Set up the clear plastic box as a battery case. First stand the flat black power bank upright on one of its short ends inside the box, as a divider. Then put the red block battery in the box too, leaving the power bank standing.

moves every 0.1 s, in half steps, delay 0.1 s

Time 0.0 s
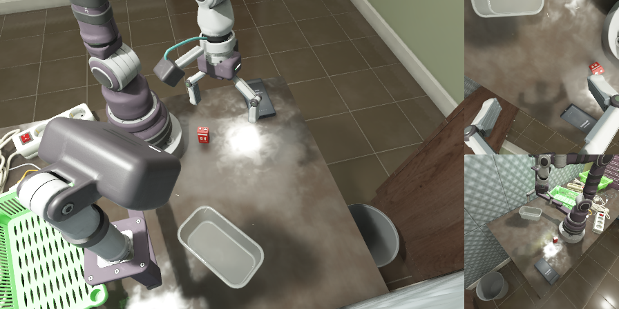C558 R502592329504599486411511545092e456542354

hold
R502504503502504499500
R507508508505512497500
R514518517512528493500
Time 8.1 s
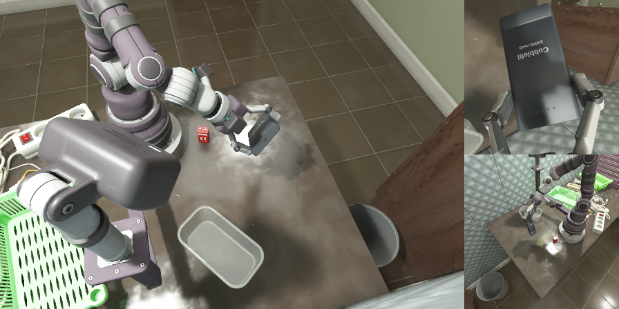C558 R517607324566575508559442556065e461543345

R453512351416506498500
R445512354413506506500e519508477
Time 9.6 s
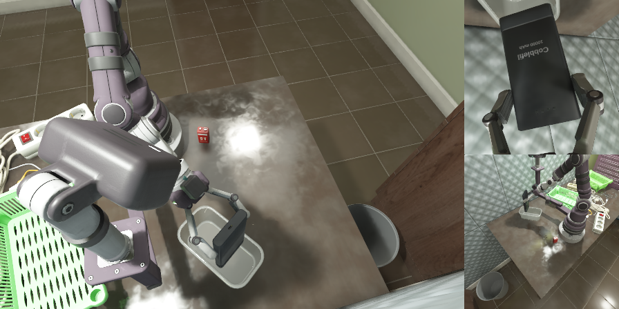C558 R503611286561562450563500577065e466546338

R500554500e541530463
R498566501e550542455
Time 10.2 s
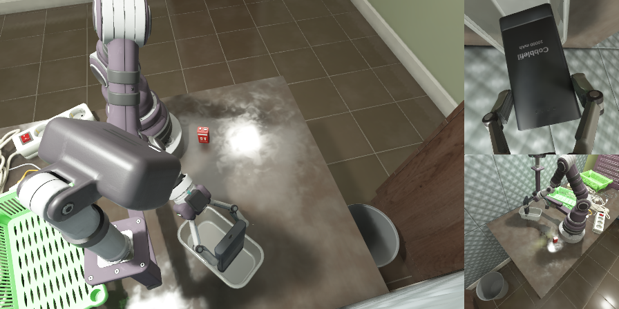C558 R503624286561562450563500577065e475555329

R498522501e521522488
R500512500
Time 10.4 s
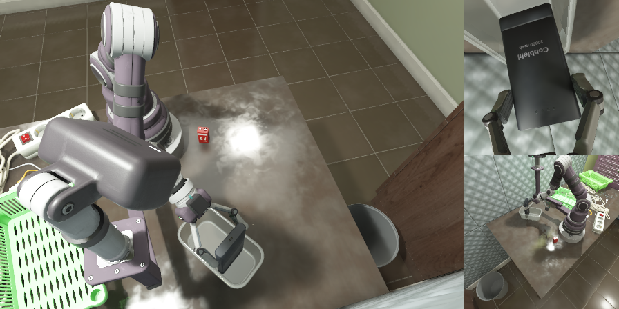C558 R503626286561562450563500577065e477557328

hold
hold
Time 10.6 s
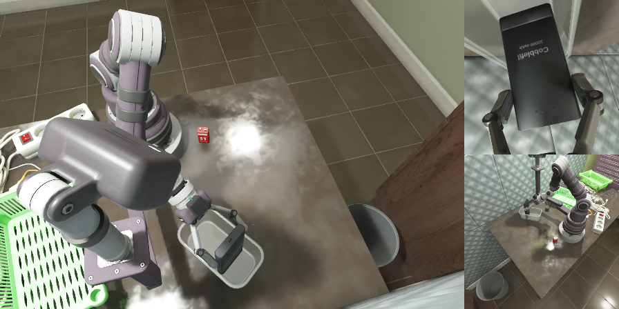C558 R503627286561562451563500577065e477557327

hold
hold
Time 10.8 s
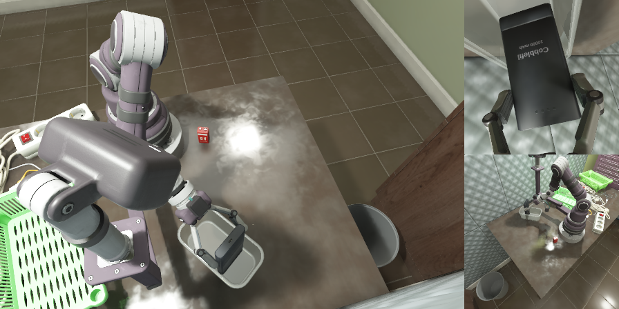C558 R503627286561562451563499577065e478557327

R500502500500500500517
hold
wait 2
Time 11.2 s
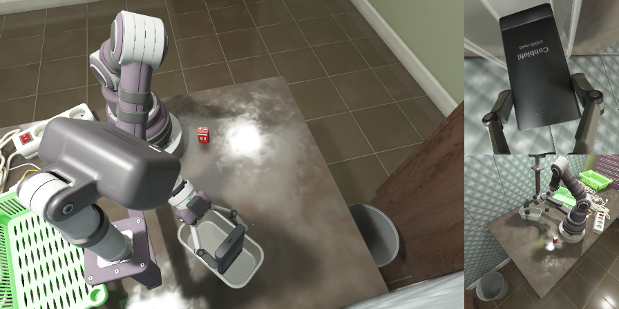C558 R503627286561562451563499577068e478558327

hold
hold
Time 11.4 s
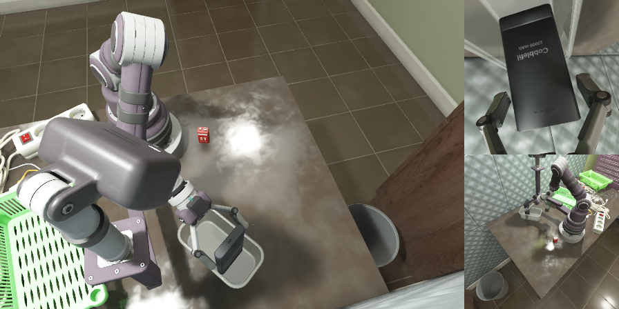C558 R503627286561562451563499577081e478558327

hold
hold
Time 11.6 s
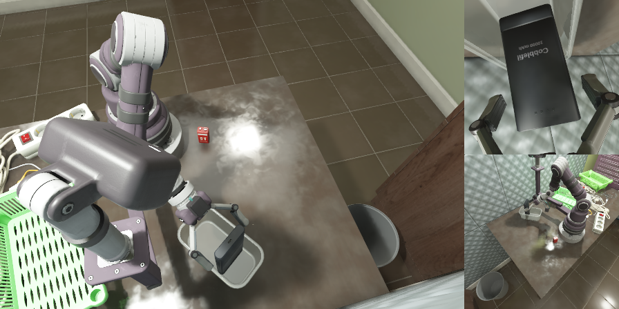C558 R503627286561562451563499577082e478558327

R500496500
R498488501
R496470505
R492448507
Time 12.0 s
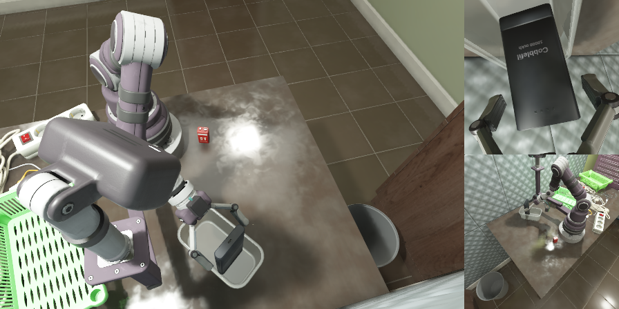C558 R503627286561562451563499577082e477556328

R492432514499498503500
R491422524499492510500
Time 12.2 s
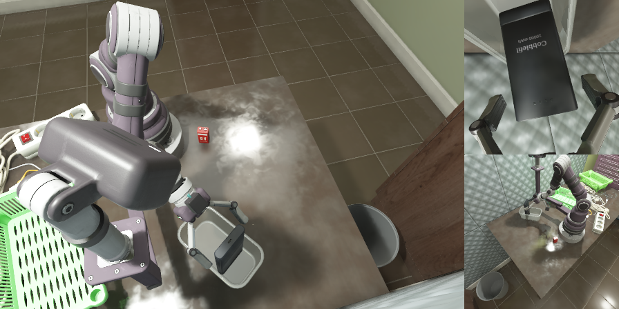C558 R502623287561562451563500577082e474553332

R493430543497480523497
R494452566494466538500
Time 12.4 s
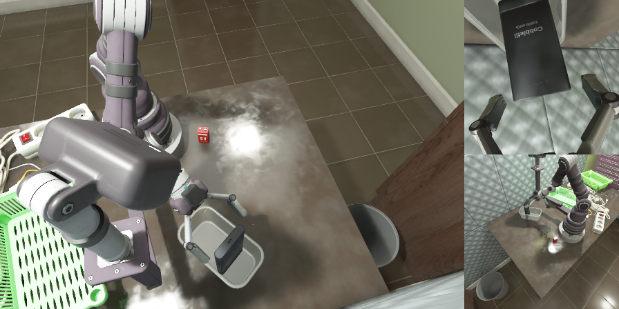C558 R502617288560563451562502579082e470548338

R497480587490450554494
R497506606486438568500
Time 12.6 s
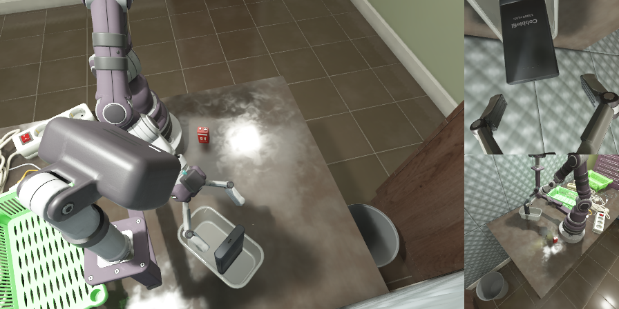C558 R501613293558568455554509584078e464544344

R495522616484430576496
R491532621480424581500
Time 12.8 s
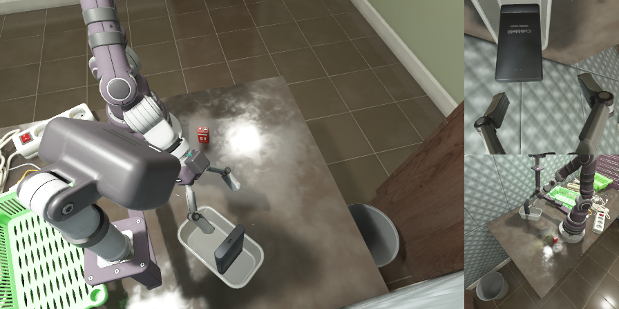C558 R501613301552576462537520591076e459543348

R487534621478420582496
R484534620474418582500
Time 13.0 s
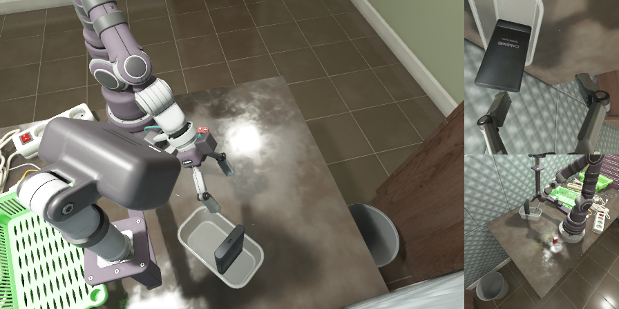C558 R501616311542584467514530594072e456542350

R483532618473416581496
R479532616470414580500
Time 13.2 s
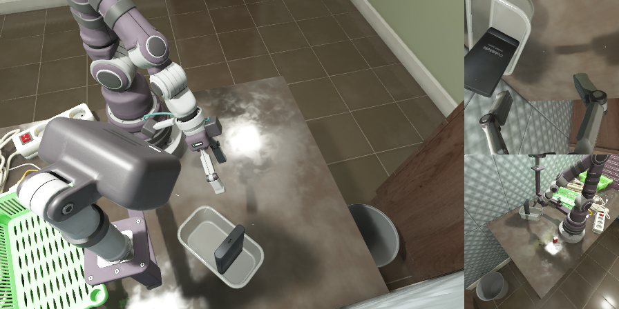C558 R499618320531590469487536592069e456542351

R474534615469414578496
R471534614466414577500
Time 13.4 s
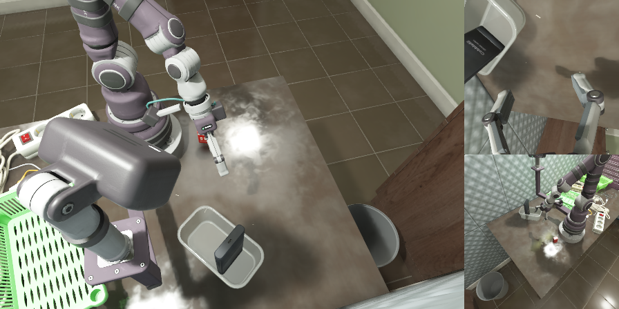C558 R498621328519593467460538583065e459542353

R469534610465414576497
R468534609462416575500
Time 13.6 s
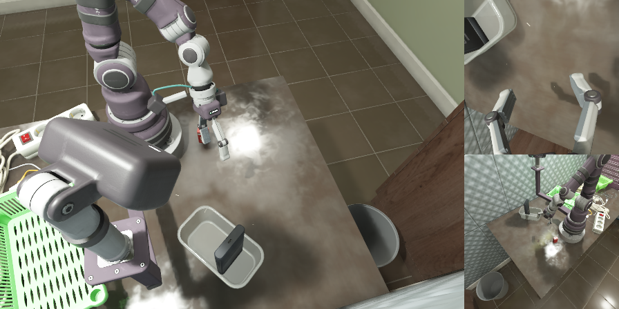C558 R496623337508592462436534568062e464543357

R467534602463418572497
R467532595465424567500
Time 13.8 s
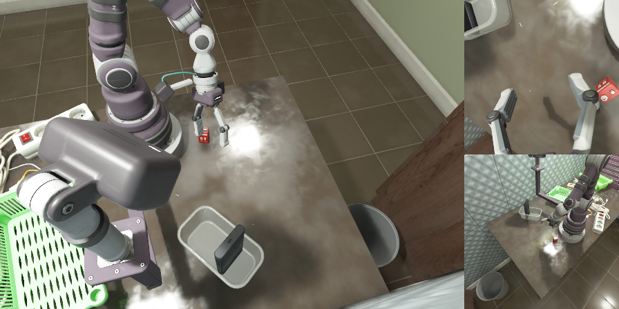C558 R493626345500588453417526549059e470546362

R470528580470436556500
R475522561477452544500
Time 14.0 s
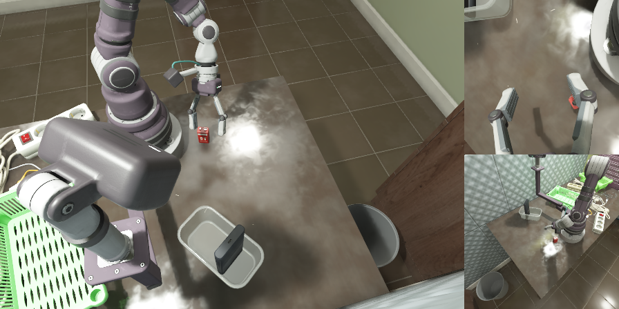C558 R491628352496583444406515529057e474549369

R482516541483468531500
hold
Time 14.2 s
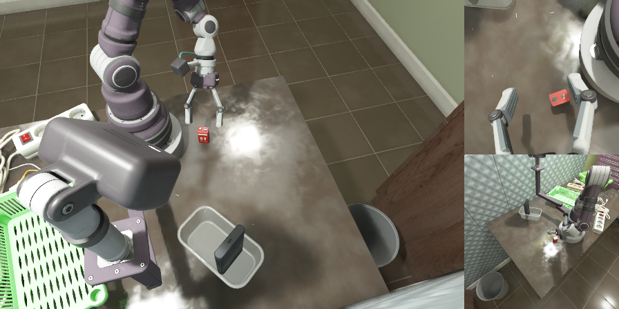C558 R489630356494579438402505516057e476552374

hold
hold
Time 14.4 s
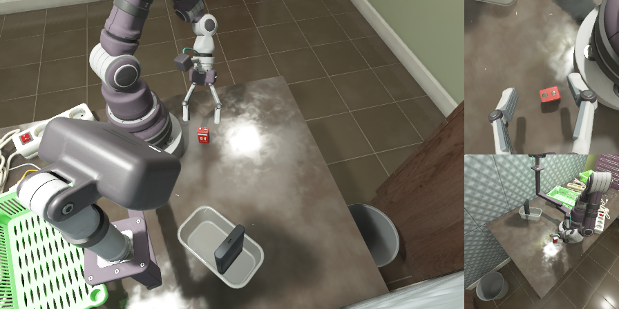C558 R488630358493576436401501512057e476553375

hold
hold
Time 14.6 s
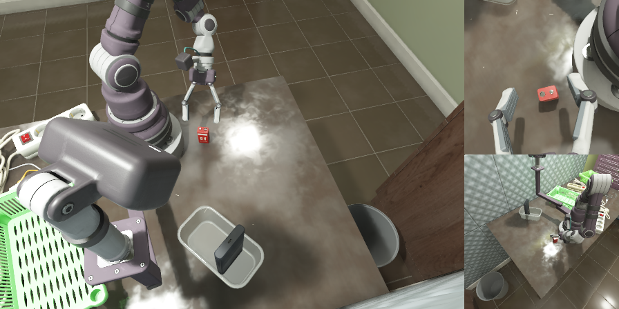C558 R488630358493576436401500511057e476553375

R500508500
R500518500
R500534500501498502500
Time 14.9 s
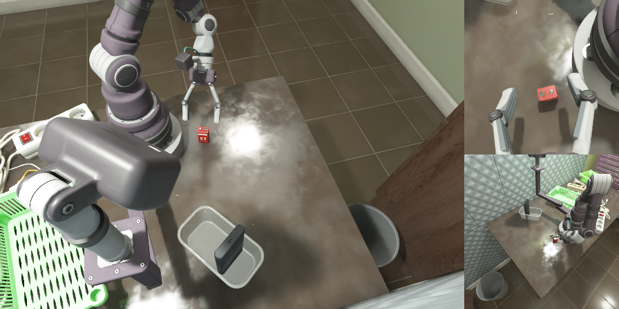C558 R488631358493576436401500511057e477554376

R500548500
R500556500
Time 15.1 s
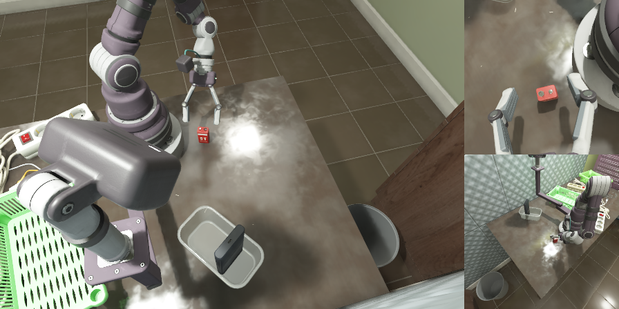C558 R488633358493576436401500511057e478556377

R498558501502498499500
R500548500
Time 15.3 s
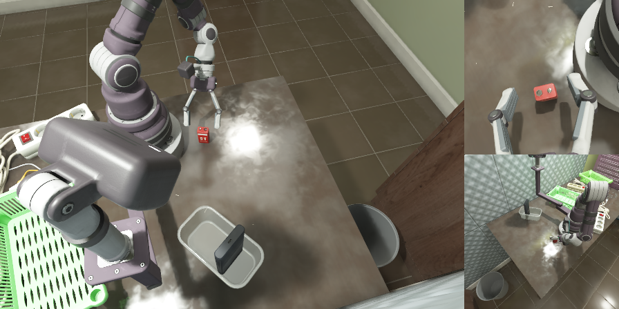C558 R488638358493576436401500510057e481559379

R500534500
R500520500
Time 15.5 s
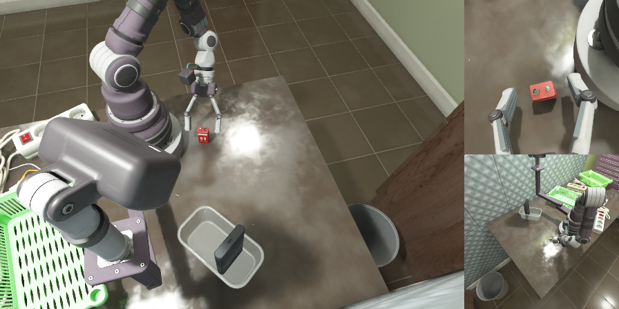C558 R488642358494576436400500510057e482562380

hold
hold
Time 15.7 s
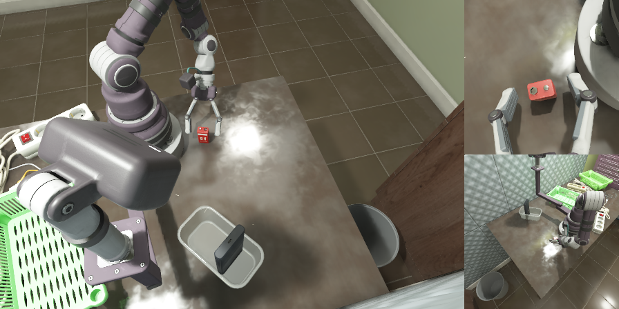C558 R488643358494577436400500510057e483562381

R500502500500500500460
R500500500500500500460
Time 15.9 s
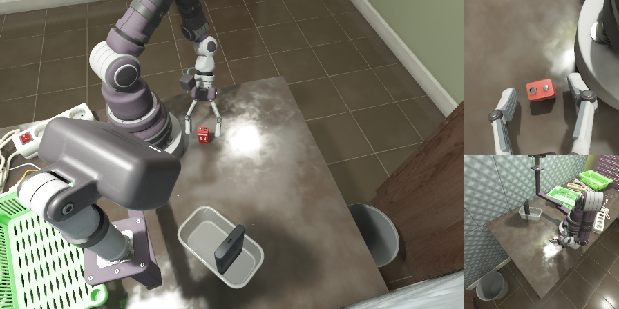C558 R488643358494577436400500510057e483562381

R500500500500500500460
R500500500500500500460
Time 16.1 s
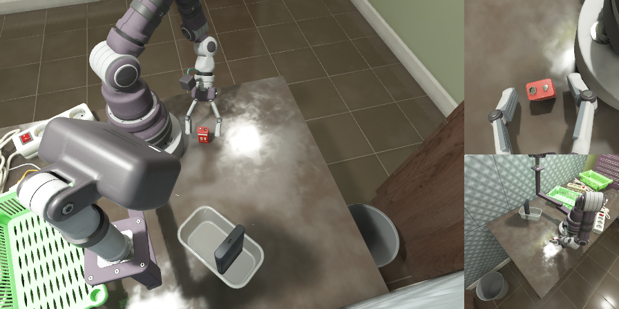C558 R488644358494577436400500510053e483563381

R500500500500500500460
R500500500500500500460
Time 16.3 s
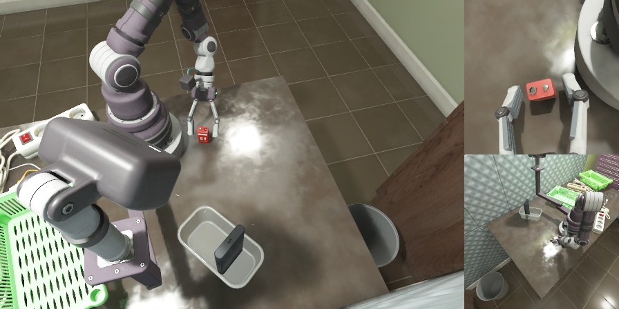C558 R488644358494577436400500510038e483563381

R500500500500500500466
hold
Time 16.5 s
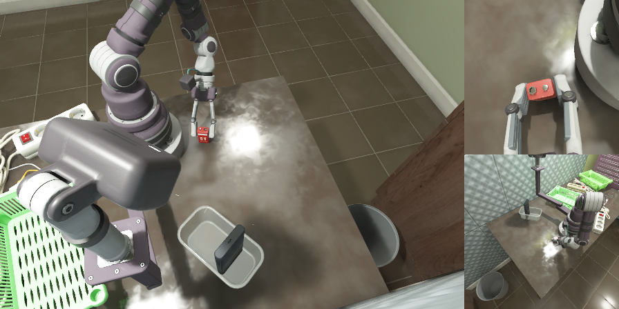C558 R488644358494577436400500510026e483563381

hold
hold
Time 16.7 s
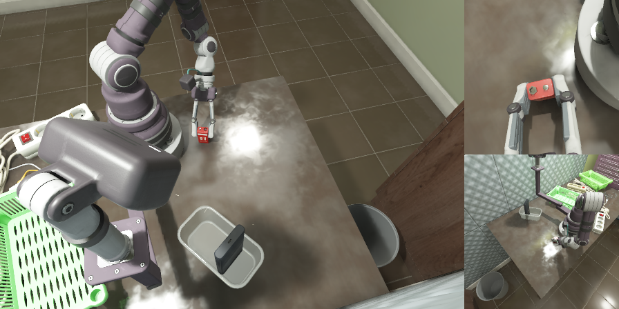C558 R488644358494577436400500510025e483563381

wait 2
R500490500
R500480500
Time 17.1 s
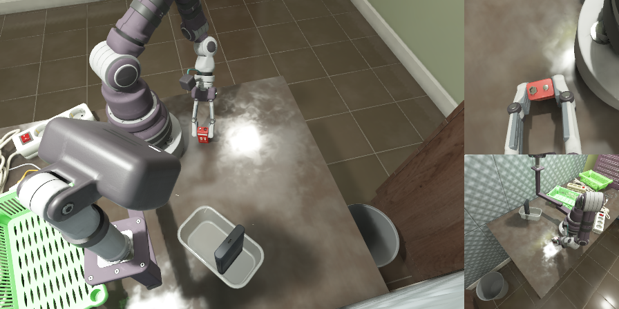C558 R488644358494577436400500510025e483562381

R502462492501502502500
R504446479501506502500
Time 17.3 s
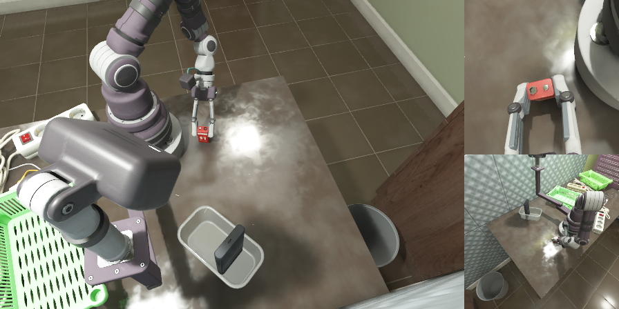C558 R488642358494577436400500510025e482560380

R511434455503514501500
R514428432503520501500
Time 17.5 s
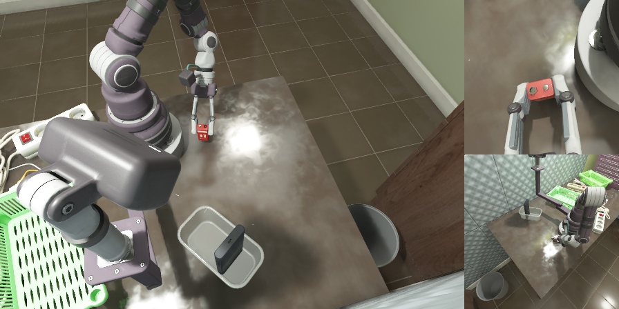C558 R488638357493577437401500511025e480556376

R517428405503528501500
R516432384502532499500
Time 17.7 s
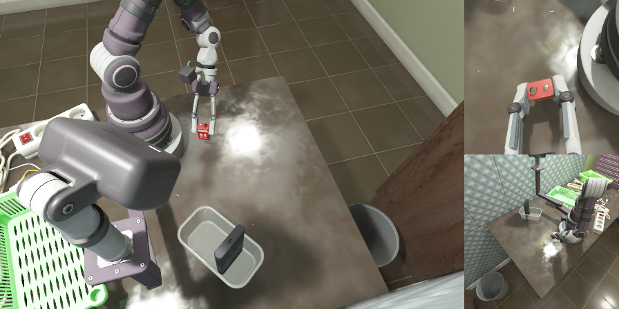C558 R490632352489578438401499516025e478552371

R513440370502536499500
R509450363499538498500
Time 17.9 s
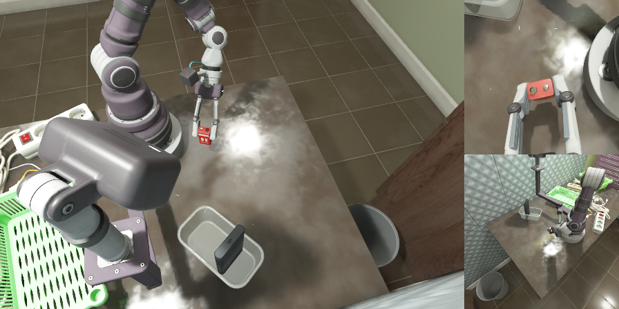C558 R491627343484579440403499525025e477549365

R502464360497538499500
R497480356496538500500
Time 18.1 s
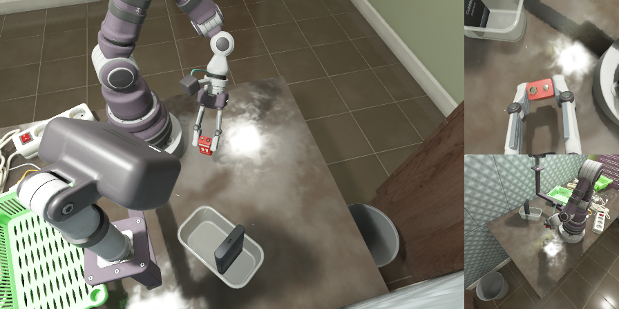C558 R492624333478579443406499534025e477548361

R492496354494538501500
R488508352494538501500
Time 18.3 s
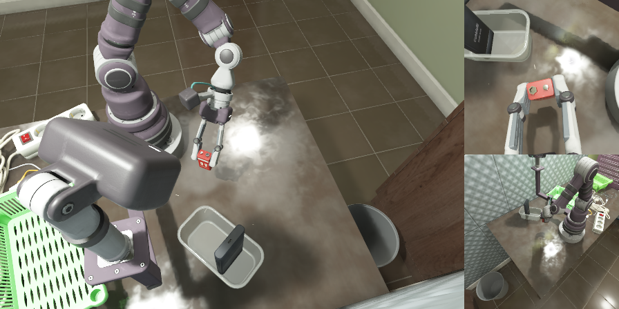C558 R492622322472579445410499544025e479549358

R486512360494534501500
R484514373495530503500
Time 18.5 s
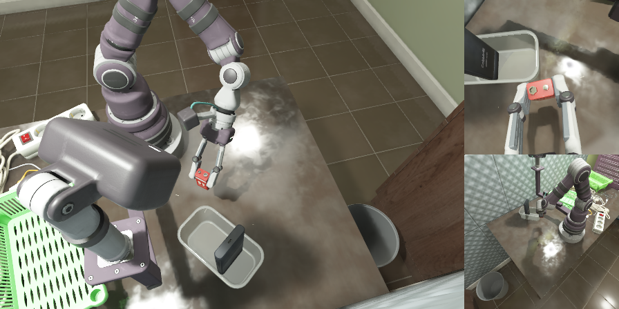C558 R492623311466578447415499553025e484552353

R485512398497524502500
R487510426497518502500
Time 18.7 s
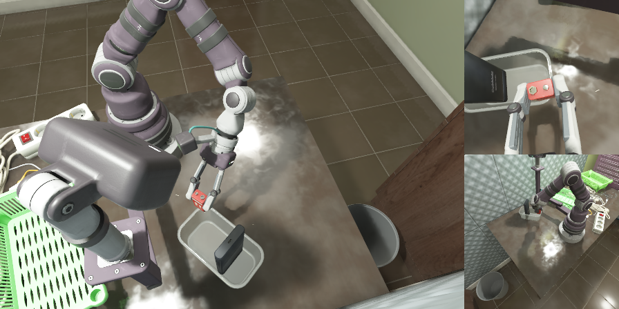C558 R491624302462577450420499560025e487555349

R493506456
hold
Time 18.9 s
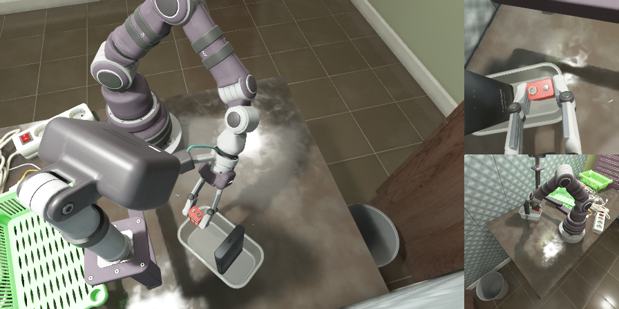C558 R490625296459577451423499563025e489557347

hold
R500500496
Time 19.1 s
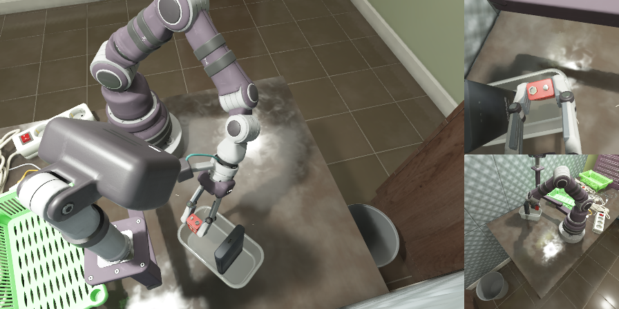C558 R490625295458577451423499564025e489558346

hold
hold
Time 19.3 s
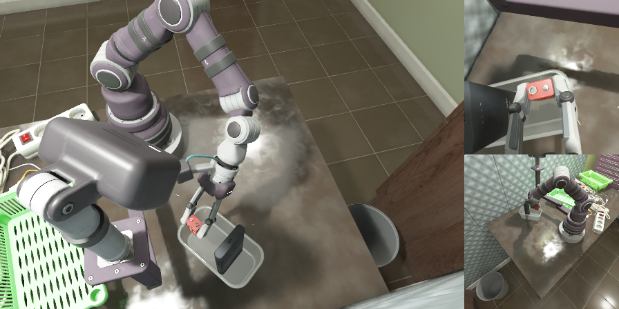C558 R490625294458576451423499564025e489558346

R502508499
R506520499e506510487
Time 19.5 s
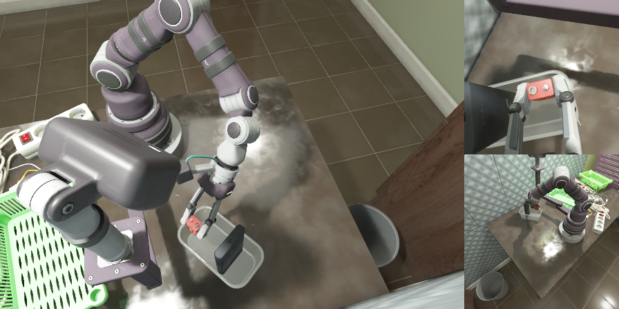C558 R490625294458576451423499564025e489558346

R510538497
R515556494501502497500
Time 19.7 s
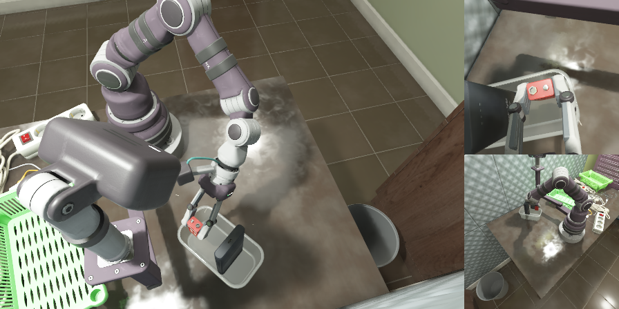C558 R490627294458576451423499564025e490559345

R517568493
R518574494
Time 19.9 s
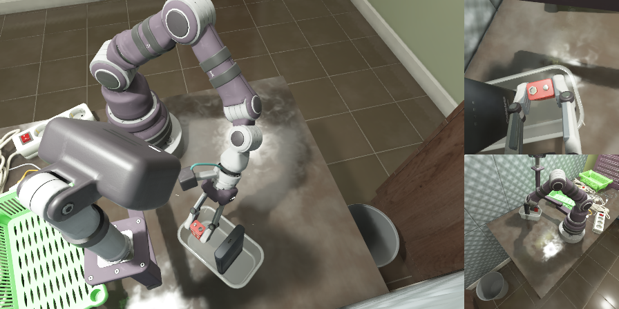C558 R491632294458577451424500565025e492562343

R514566496
R510554497
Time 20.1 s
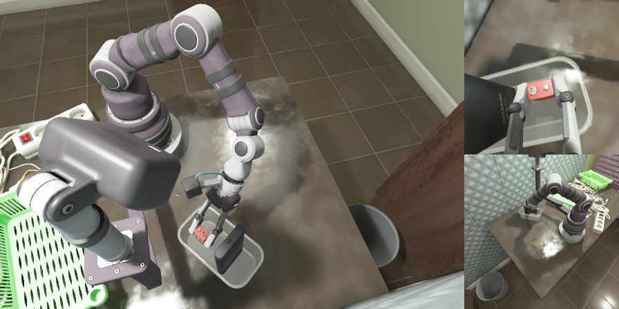C558 R493638293458577451424500565025e494567342

R506538499
R503524498
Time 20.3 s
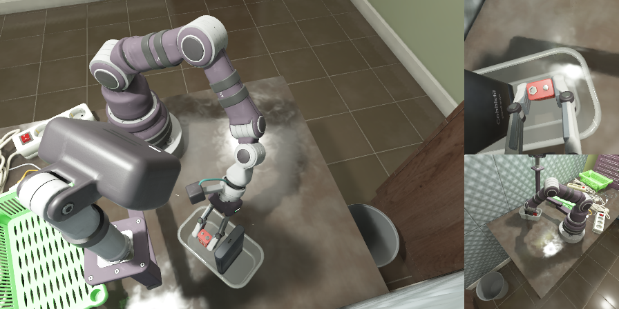C558 R493641293458577452424500565025e495569341

hold
hold
